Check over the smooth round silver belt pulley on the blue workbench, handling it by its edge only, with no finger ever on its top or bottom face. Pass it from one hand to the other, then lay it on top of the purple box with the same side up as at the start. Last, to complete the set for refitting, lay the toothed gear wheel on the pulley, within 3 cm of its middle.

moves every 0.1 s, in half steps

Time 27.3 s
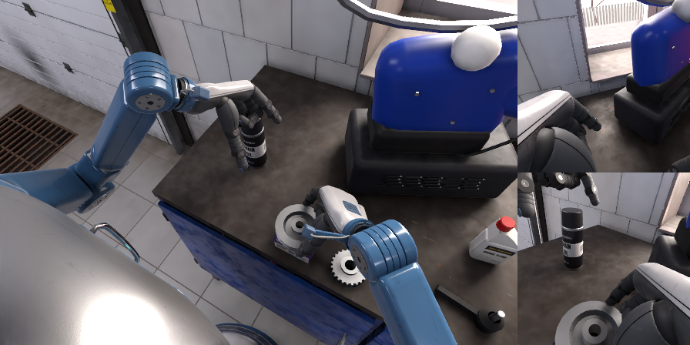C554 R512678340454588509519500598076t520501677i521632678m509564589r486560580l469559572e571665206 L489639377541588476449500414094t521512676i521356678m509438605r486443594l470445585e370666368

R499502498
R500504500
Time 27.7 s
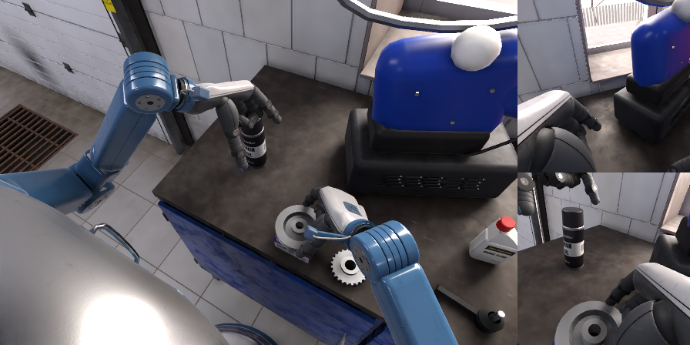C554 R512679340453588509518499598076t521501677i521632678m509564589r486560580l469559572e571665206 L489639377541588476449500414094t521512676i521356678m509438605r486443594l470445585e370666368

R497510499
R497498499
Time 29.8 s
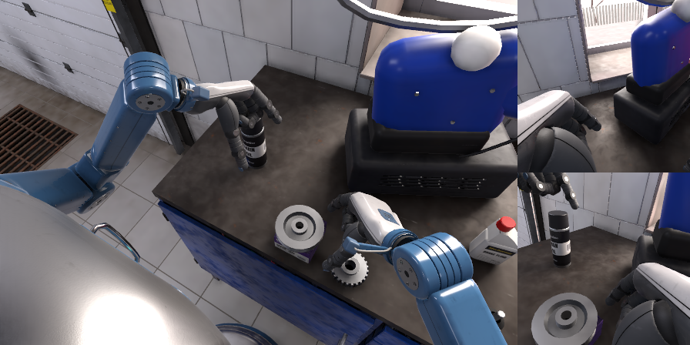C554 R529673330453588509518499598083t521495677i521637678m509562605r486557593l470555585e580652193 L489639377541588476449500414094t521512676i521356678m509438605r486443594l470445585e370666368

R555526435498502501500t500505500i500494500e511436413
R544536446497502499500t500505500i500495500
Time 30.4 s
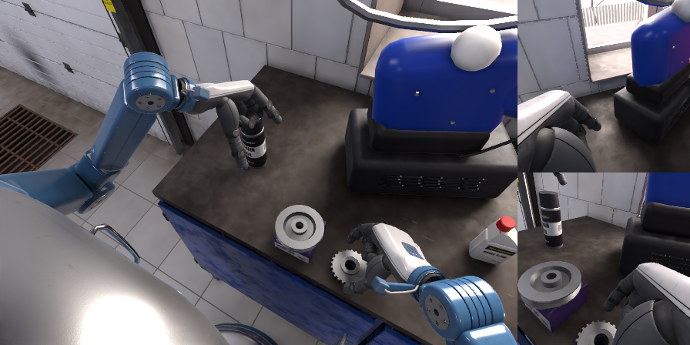C554 R538686319453588509519500598067t521506677i521626679m509562605r486557593l470555584e580640175 L489639377541588476449500414094t521512676i521356678m509438605r486443594l470445585e370666368

R497520499t500495499i500506499m500500502r500500501l500500501
Rr500500501
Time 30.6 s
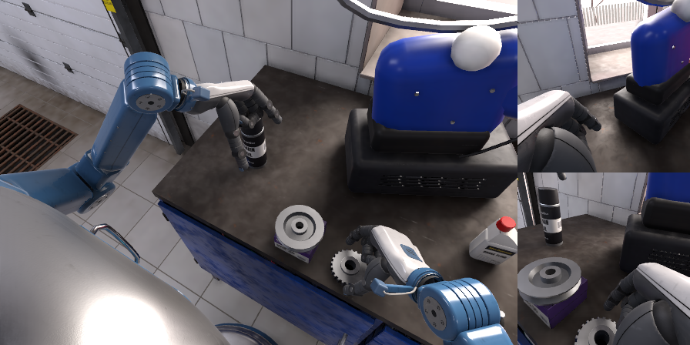C554 R538688319453588509519500598069t521504677i521628678m509562605r486557593l469555584e580640175 L489639377541588476449500414094t521512676i521356678m509438605r486443594l470445585e370666368

Rt500496500
Rt500499500i500502500
R497498499
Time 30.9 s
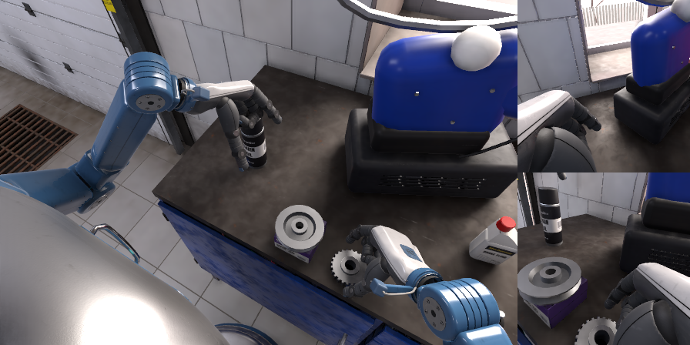C554 R538687319454588509519500598072t521502677i521630678m509562606r486557594l469555585e579641175 L489639377541588476449500414094t521512676i521356678m509438605r486443594l470445585e370666368

hold
hold
R498498501
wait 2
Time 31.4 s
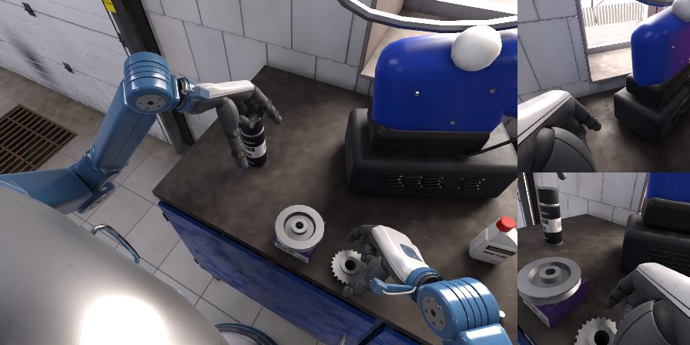C554 R538688320454588509519500598072t521502677i521631678m509562606r486557594l469555585e580641175 L489639377541588476449500414094t521512676i521356678m509438605r486443594l470445585e370666368

hold
R497500499
R499504498
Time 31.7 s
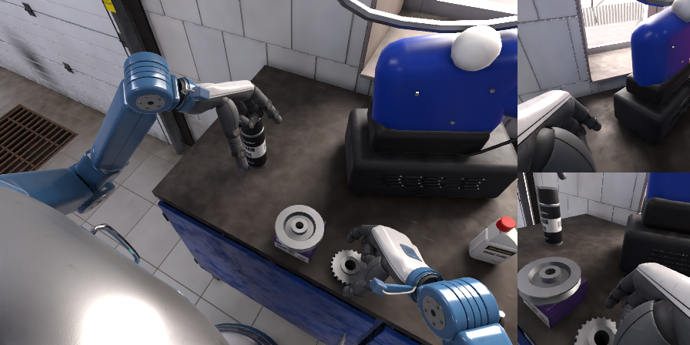C554 R538688320454588509519500598072t521502677i521631678m509562606r486557594l469555585e579641175 L489639377541588476449500414094t521512676i521356678m509438605r486443594l470445585e370666368

R499508496
R501510496
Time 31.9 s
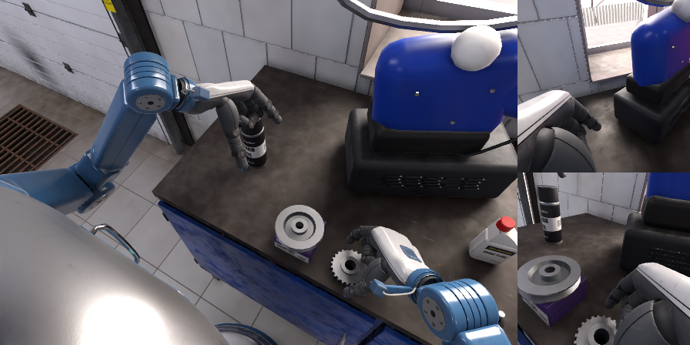C554 R538689319454588509519500598072t521502677i521631678m509562606r486557594l469555585e579641175 L489639377541588476449500414094t521512676i521356678m509438605r486443594l470445585e370666368

R499510496
R499508498
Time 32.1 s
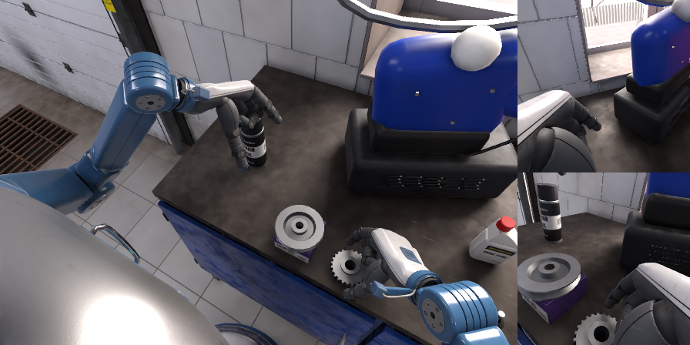C554 R539690319454588509519500598072t521502677i521631678m509562606r486557594l469555585e579641174 L489639377541588476449500414094t521512676i521356678m509438605r486443594l470445585e370666368

R497508499
R498508501
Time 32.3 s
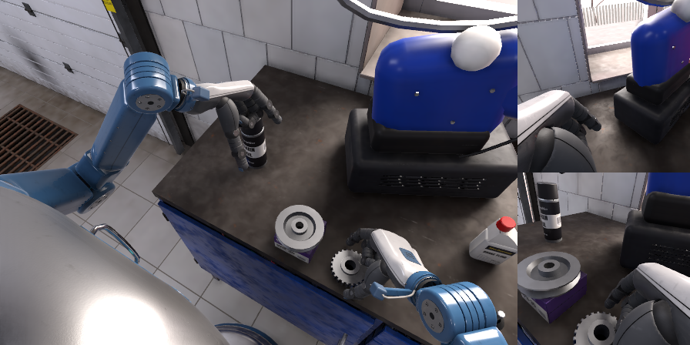C554 R539691319454588509519500598072t521502677i521631678m509562606r486557594l469555585e579641174 L489639377541588476449500414094t521512676i521356678m509438605r486443594l470445585e370666368

R497508499
R497508499
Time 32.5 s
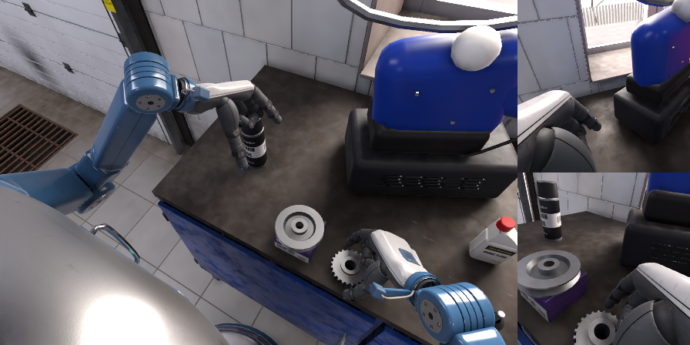C554 R539692319454588509519500598072t521502677i521631678m509562606r486557594l469555585e578642174 L489639377541588476449500414094t521512676i521356678m509438605r486443594l470445585e370666368

R497508499
R497510499
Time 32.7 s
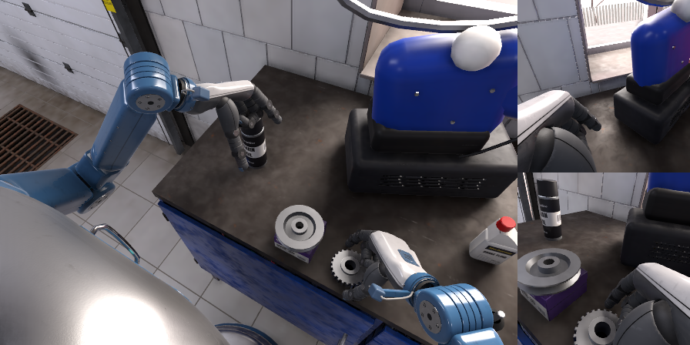C554 R539693319454588509519500598072t521502677i521631678m509562606r486557594l469555585e578642174 L489639377541588476449500414094t521512676i521356678m509438605r486443594l470445585e370666368

hold
R497502499
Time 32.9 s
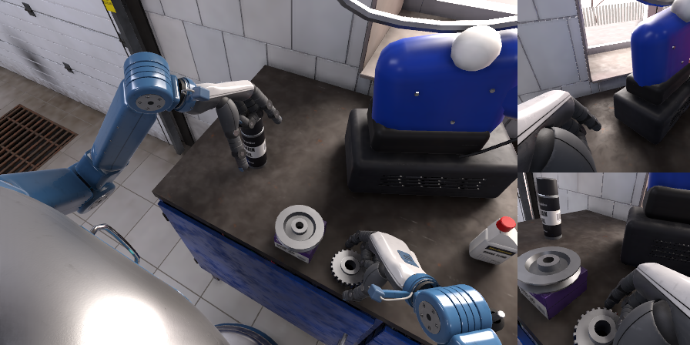C554 R539694319454588509519500598072t521502677i521631678m509562606r486557594l469555585e578642174 L489639377541588476449500414094t521512676i521356678m509438605r486443594l470445585e370666368

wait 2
R497498499500498500500t500504500i500496500
Rt500506500i500494500
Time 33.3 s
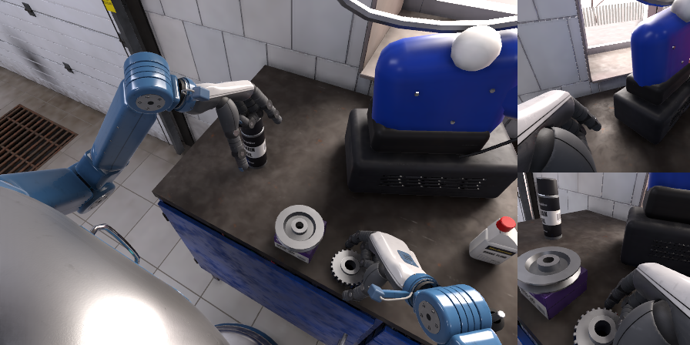C554 R538694319454588509519500598071t521503677i521630678m509562606r486557594l469555585e578642174 L489639377541588476449500414094t521512676i521356678m509438605r486443594l470445585e370666368

R500498500
Rt500505500i500494500
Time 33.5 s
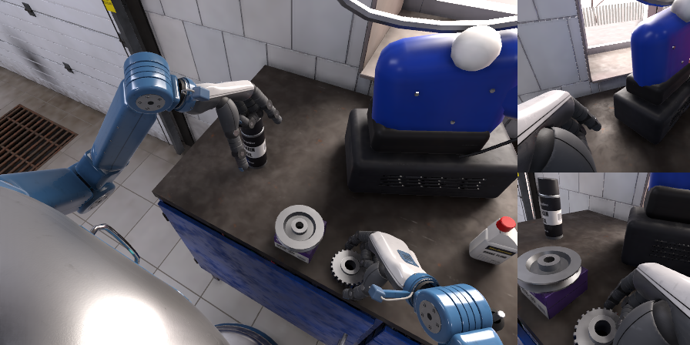C554 R539694319454588508518500598065t521507677i521625678m509562606r486557594l469555585e578642174 L489639377541588476449500414094t521512676i521356678m509438605r486443594l470445585e370666368

Rt500505500i500494500
Rt500505500i500494500
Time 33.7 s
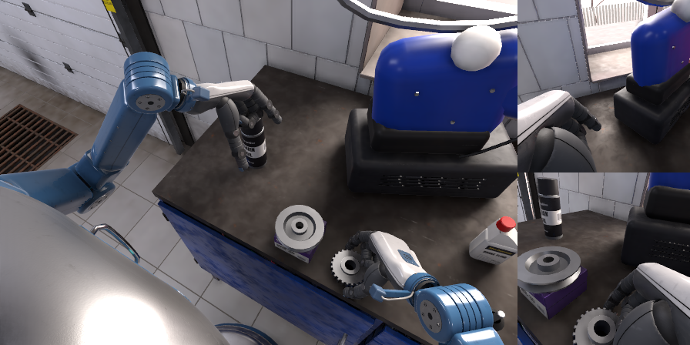C554 R539694319454588508518500598060t522510677i521623678m509562606r486557594l469555585e578642174 L489639377541588476449500414094t521512676i521356678m509438605r486443594l470445585e370666368

Rt500505500i500500501
Rt500505500i500501500
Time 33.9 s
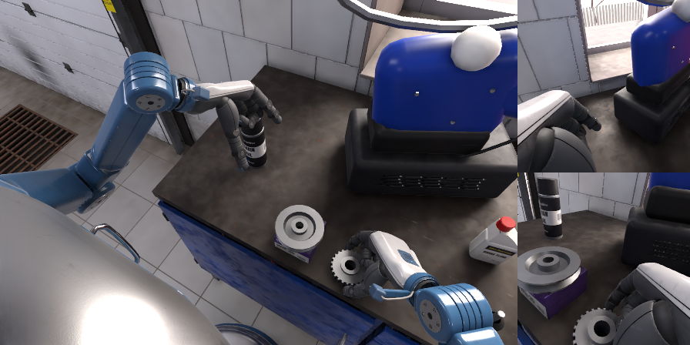C554 R539694319454588508518500598057t522514677i521623678m509562606r486557594l469555585e578642174 L489639377541588476449500414094t521512676i521356678m509438605r486443594l470445585e370666368

Rt500504500
Rt500499500i500501500
R497498499t500513499i501486500m500500498r500500498l501500498
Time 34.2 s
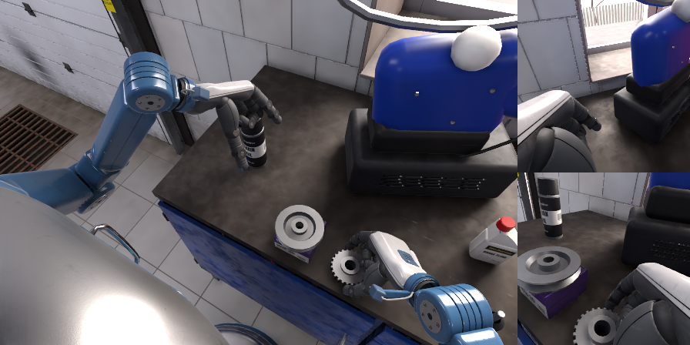C554 R539694319454588508518500598056t521515677i521623678m509562606r486557594l469555585e578642174 L489639377541588476449500414094t521512676i521356678m509438605r486443594l470445585e370666368

Rt501529497i502471498m500499495r500500496l501501496
Rt503541492i504459494r500500496
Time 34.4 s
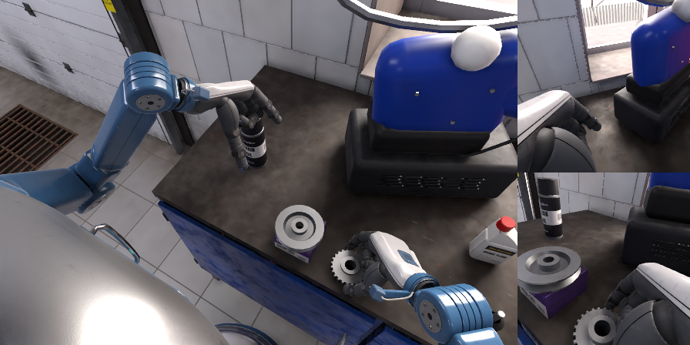C554 R539694319453588508518500598052t521518677i521621678m509561602r486557591l470556582e578642174 L489639377541588476449500414094t521512676i521356678m509438605r486443594l470445585e370666368

Rm500500495r500500496l501501496
Rt503541492i503458493m500500495r500500496l501501497
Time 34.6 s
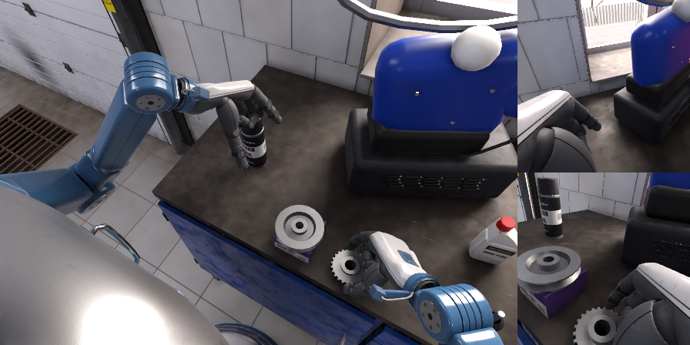C554 R539694319454588508518500598051t521519676i522621678m509561599r486557588l470557579e578642174 L489639377541588476449500414094t521512676i521356678m509438605r486443594l470445585e370666368

Ri503458493m500500496r500501496l501501497
Rm500500496r500501496l500501497
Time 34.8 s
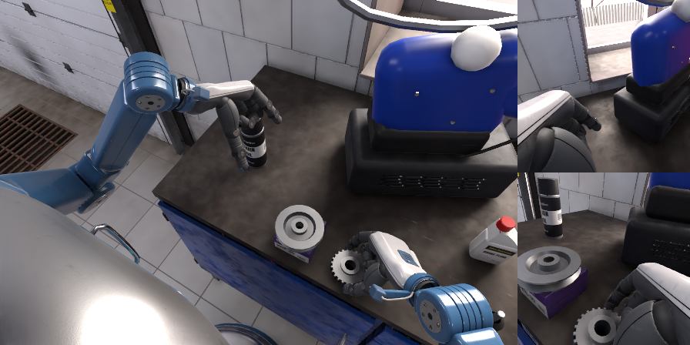C554 R539694319453588508518500598051t521518677i521621678m509561596r486558586l470557577e578642174 L489639377541588476449500414094t521512676i521356678m509438605r486443594l470445585e370666368

R497488499m500500496r500501496l500501497
R497468499502498499500m500500496r500501496l500501497
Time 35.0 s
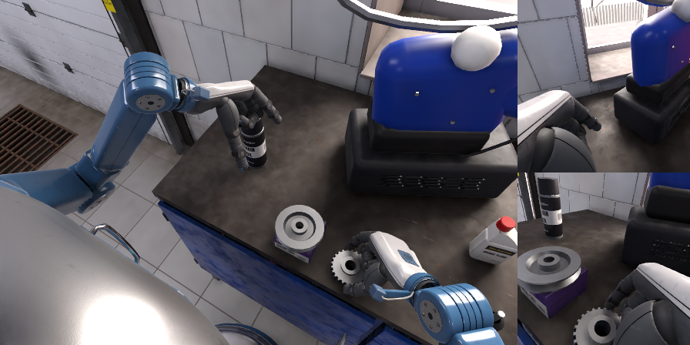C554 R539694319453588508518501598051t521518677i521621678m509561593r486558583l470558575e578642174 L489639377541588476449500414094t521512676i521356678m509438605r486443594l470445585e370666368

R496438501502496499500m500501496r499501497l500501497
R495412504
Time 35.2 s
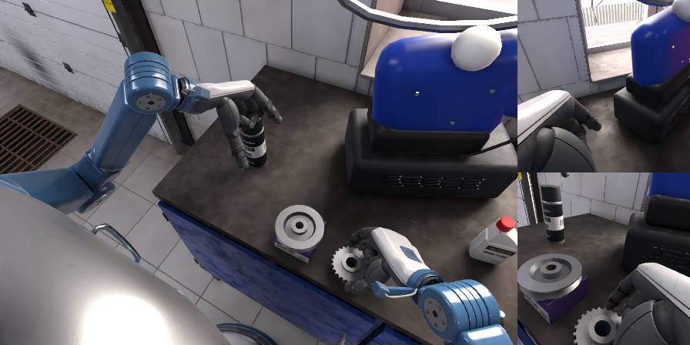C554 R539687319454588508517500599052t521518677i521621678m509562591r486558581l469559573e580640175 L489639377541588476449500414094t521512676i521356678m509438605r486443594l470445585e370666368

R485396512500494500500m500502498r499502498l500501498
R466396525500492500500e527506558
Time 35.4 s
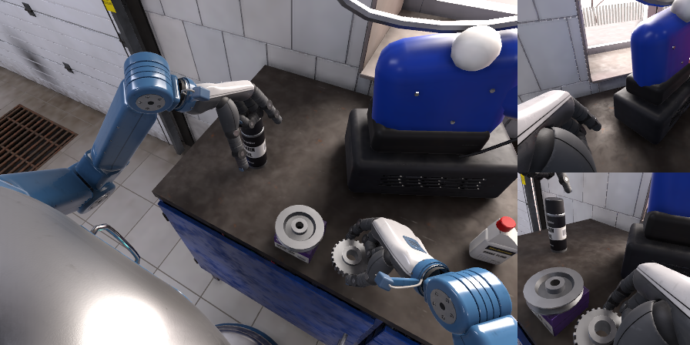C554 R537677320454588507515500599052t521518677i521621678m509563590r486560580l469560572e584637177 L489639377541588476449500414094t521512676i521356678m509438605r486443594l470445585e370666368

R447414541500488500500
R429444551500488500500
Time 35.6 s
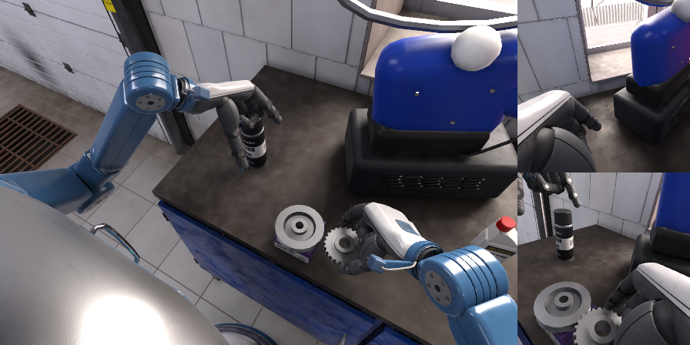C554 R531670325454588505511500599052t520518677i521621678m509564589r485560580l469560572e585640184 L489639377541588476449500414094t521512676i521356678m509438605r486443594l470445585e369666368

R421468558500488500500
R419478559501490502500
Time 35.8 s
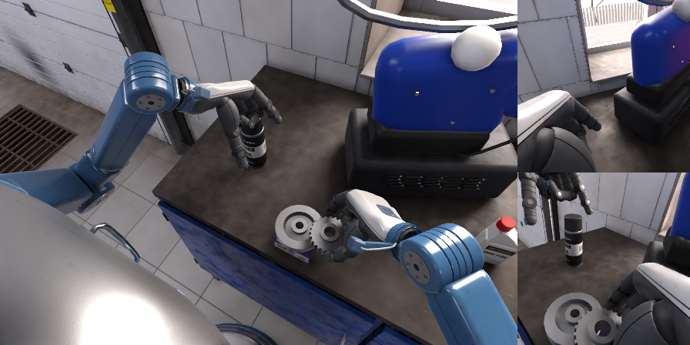C554 R523668331454589503507501600052t520518677i521621678m509564589r485560580l469560572e585647195 L489639377541588476449500414094t521512676i521356678m509438605r486443594l470445585e370666368

R426484554503490501500
R434492547502492499500
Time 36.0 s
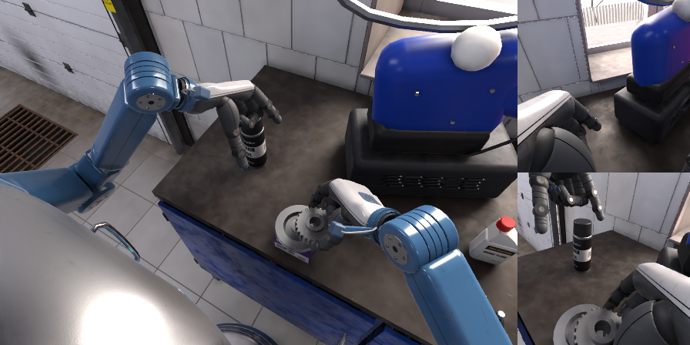C554 R516667336453588501503500600052t520518677i521621678m509564589r485560580l469560572e583653206 L489639377541588476449500414094t521512676i521356678m509438605r486443594l470445585e370666368

R447502536502494499500
R466514523
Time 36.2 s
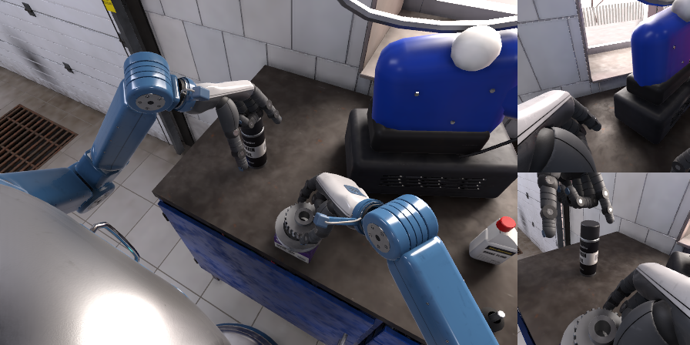C554 R512668339454589500502501600052t521518677i521621678m509564589r485560580l469560572e581658214 L489639377541588476449500414094t521512676i521356678m509438605r486443594l470445585e370666368

R483520511
R494512502t505541491m500500499r500501499
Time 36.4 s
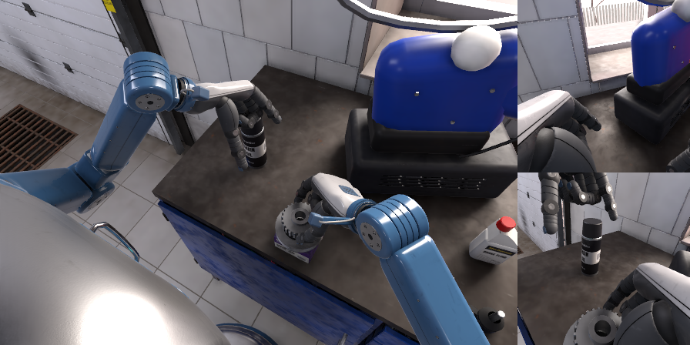C554 R510671341454589500501500600052t520518677i521621678m509564589r485560580l469560572e579660216 L489639377541588476449500414094t521512676i521356678m509438605r486443594l470445585e369666367

hold
hold
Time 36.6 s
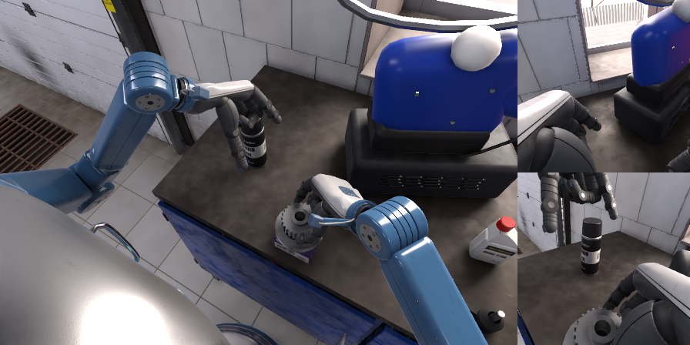C554 R510671341453588501502500600052t521519677i521621678m509564589r486561579l469560572e579660215 L489639377541588476449500414094t521512676i521356678m509438605r486443594l470445585e369666367

hold
hold
R499496496
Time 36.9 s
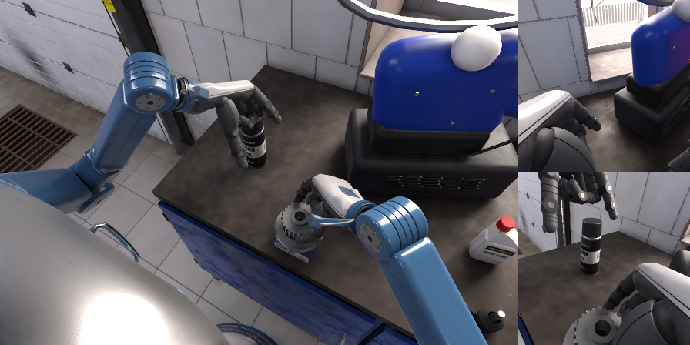C554 R510671341453588501502500600052t522519677i521621678m509564589r486561579l469560572e579660215 L489639377541588476449500414094t521512676i521356678m509438605r486443594l470445585e369666367

R498500494
R498504494
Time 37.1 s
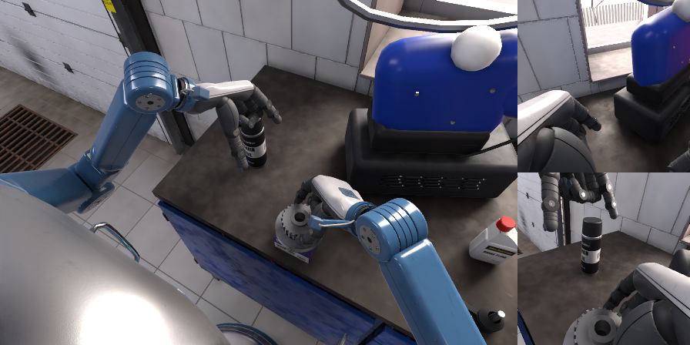C554 R510672341453588501502500600052t522519677i521621678m509564589r486561579l469560572e579660214 L489639377541588476449500414094t521512676i521356678m509438605r486443594l470445585e369666367

R500504494
R501504496
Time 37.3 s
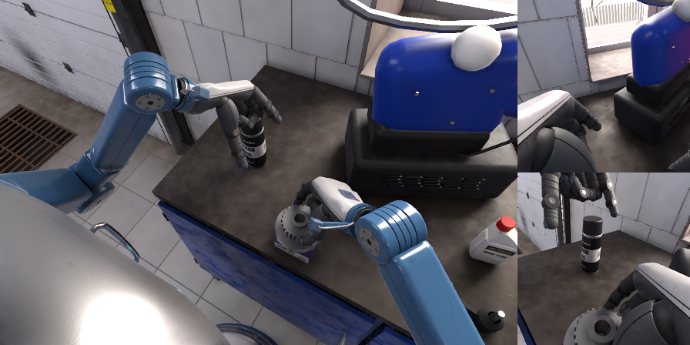C554 R510673340453588501502500600052t522519677i521621678m509564589r486561579l469560572e578660213 L489639377541588476449500414094t521512676i521356678m509438605r486443594l470445585e369666367

R501504496
R499494498
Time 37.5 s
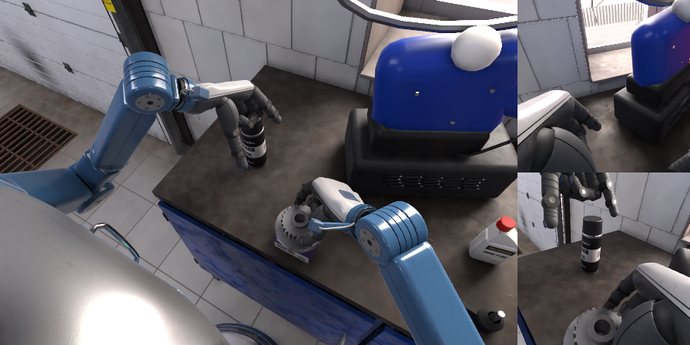C554 R510673340453588501502500600052t523519677i521621678m509564589r486561579l469560572e578660213 L489639377541588476449500414094t521512676i521356678m509438605r486443594l470445585e369666367

hold
hold
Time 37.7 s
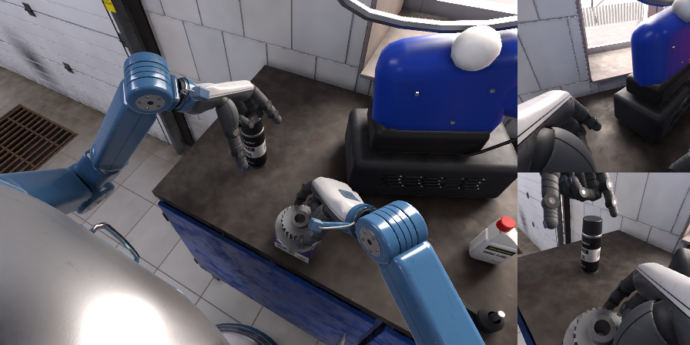C554 R510673340453588501502500600052t523519677i521621678m509564589r486561579l469560572e579660213 L489639377541588476449500414094t521512676i521356678m509438605r486443594l470445585e369666367

hold
hold
Rt501540491
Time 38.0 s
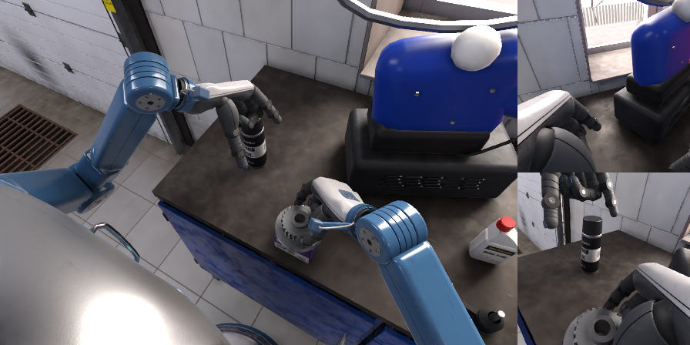C554 R510673340453588501502500600052t523519677i521621678m509564589r486561579l469560572e579660213 L489639377541588476449500414094t521512676i521356678m509438605r486443594l470445585e369666367

R497498499t501531495i503468497
R497498499501498502500t501511499i501489500
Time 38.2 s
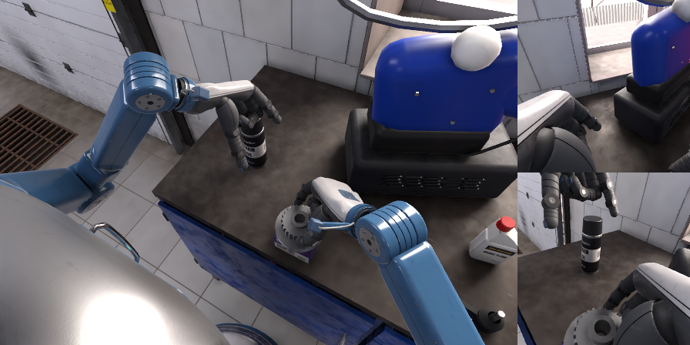C554 R510673340453588501502500600052t522519677i521621678m509564589r486561579l469560572e579660213 L489639377541588476449500414094t521512676i521356678m509438605r486443594l470445585e369666367

Rt501500500i500501500
Rt501499500
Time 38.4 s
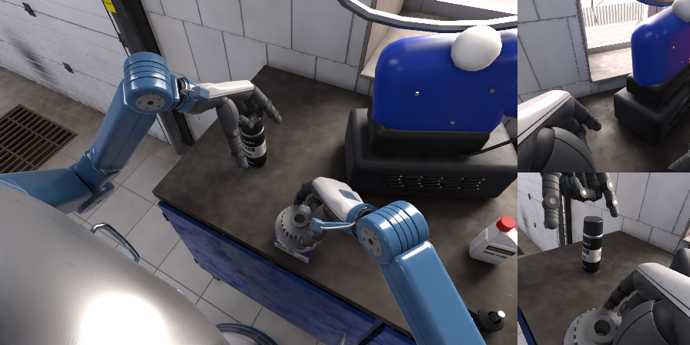C554 R510672340453588501501500600055t522517677i521623678m509564589r486561579l469560572e579660213 L489639377541588476449500414094t521512676i521356678m509438605r486443594l470445585e369666367

hold
Rt501500500i500501500
Rt500498500i500502500
Rt500493500i500506500m500499505r500499502l501498503
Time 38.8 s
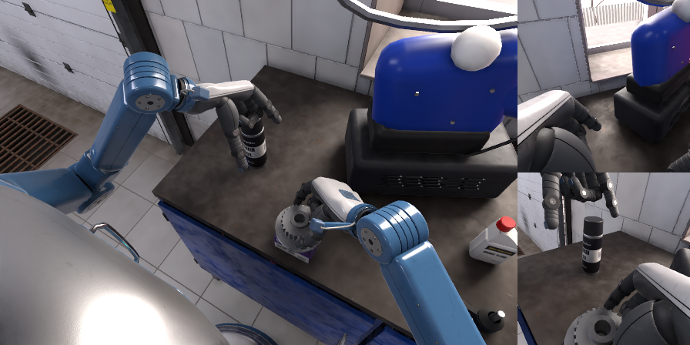C554 R510672340453588501501500600058t522515677i521625678m509564589r486561579l469560572e579660213 L489639377541588476449500414094t521512676i521356678m509438605r486443594l470445585e369666367

R499494498t499492500i500504500m500499508r500499505l501498505
R503470497t499492500i500506500m500499508r500498505l501496506
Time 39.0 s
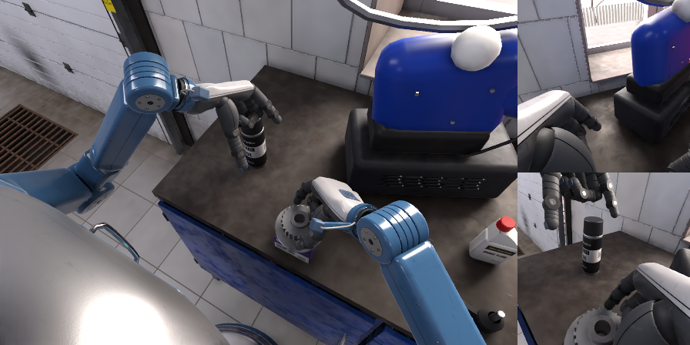C554 R510672340453588501501500600064t522510677i521628678m509563594r486560582l469558575e579660213 L489639377541588476449500414094t521512676i521356678m509438605r486443594l470445585e369666367

R513442495m500500509r500498509l501498507
R536424493t500494500i501506500m500500508l500500505
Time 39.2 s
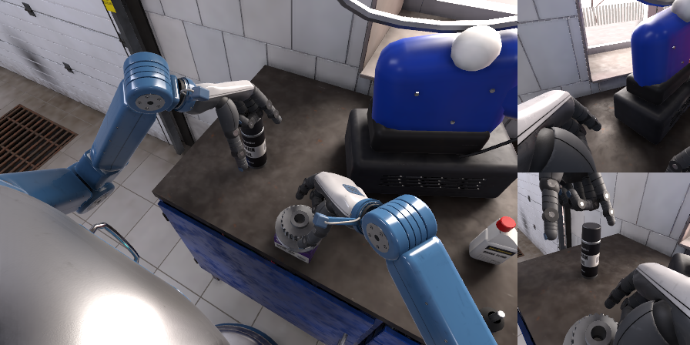C554 R511665340453588501501499600070t521506677i521632678m509562601r486558589l470556580e581658214 L489639377541588476449500414094t521512676i521356678m509438605r486443594l470445585e369666367

R558422490i501505500r500499506l500501504
R574432488t500494500i500507500m500500503r500500503l500500503
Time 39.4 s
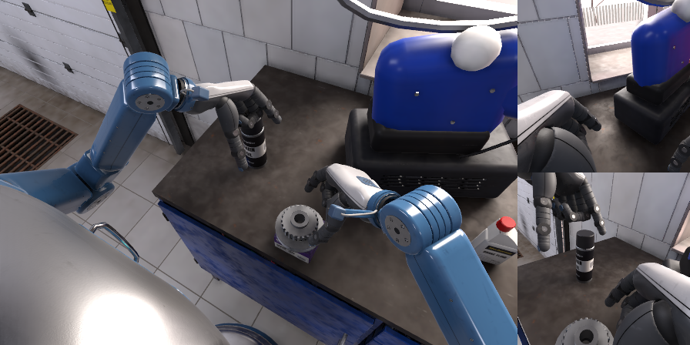C554 R518658339453588501501499600075t522502677i521636678m509562604r486557592l469557582e585653215 L489639377541588476449500414094t521512676i521356678m509438605r486443594l470445585e369666367

R577444485i500504500r500500502
R572456487t500495500i500504500l501499501
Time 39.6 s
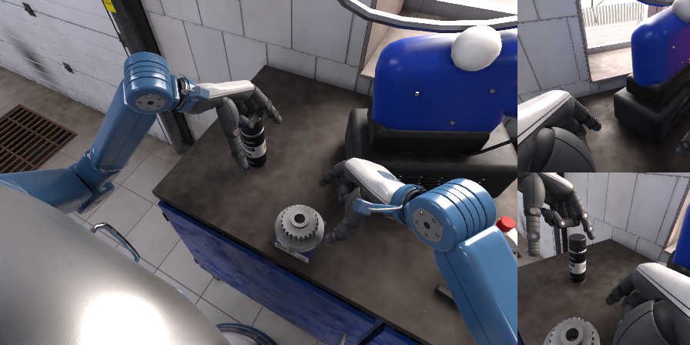C554 R526653337453588501501499600080t521499677i521640678m509562605r486557593l469556584e590647212 L489639377541588476449500414094t521512676i521356678m509438605r486443594l470445585e369666367

R562464488t500496500i500502500r500500501l501499501e521466482
R548472491i501500500e513478489
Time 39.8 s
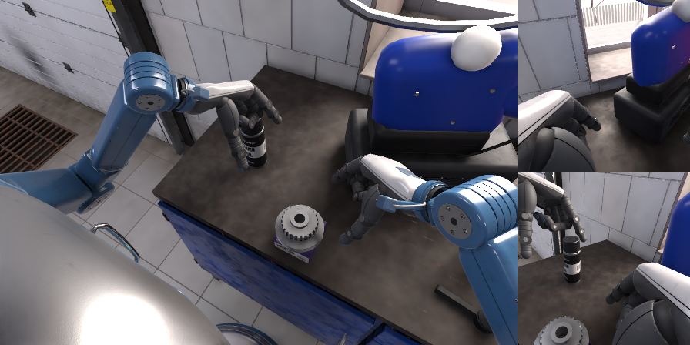C554 R532649336453588501501499600084t521496677i521642678m509562605r486557594l470555584e592643209 L489639377541588476449500414094t521512676i521356678m509438605r486443594l470445585e369666367

R536478493i500498500
R519488495i500498500
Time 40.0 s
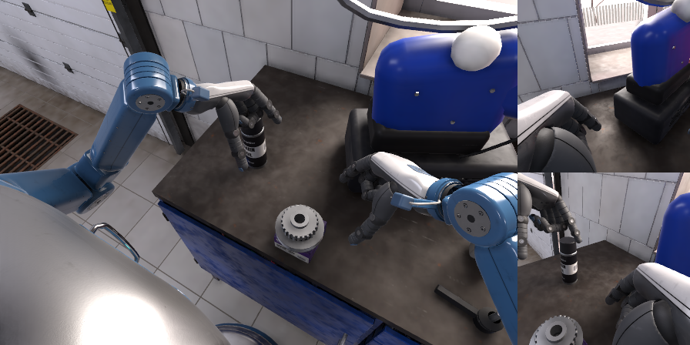C554 R536648336453588501501499600084t521496677i522640678m509562605r486557594l470555585e593641208 L489639377541588476449500414094t521512676i521356678m509438605r486443594l470445585e369666367

Ri500498500
Ri500497500
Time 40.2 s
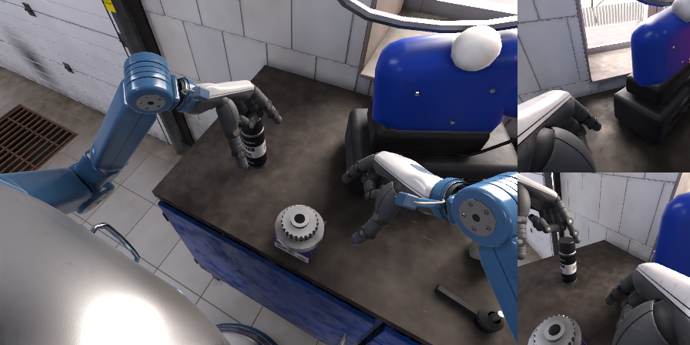C554 R536648336452588501501500600083t521495677i522638678m509562605r486557594l470555585e593641207 L489639377541588476449500414094t521512676i521356678m509438605r486443594l470445585e369666367

Ri500498500
hold
